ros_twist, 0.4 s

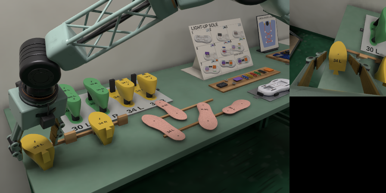R 938 -643 66, 7 -43 -90, -99 -17 0, 99. Camera 1027 97 570, -49 -75 -45, -83 55 0

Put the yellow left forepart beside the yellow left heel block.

twist: {linear: {x: 0.000, y: 0.000, z: 0.001}, angular: {x: 0.00, y: 0.00, z: 0.00}}
gripper: {position: 0.066}
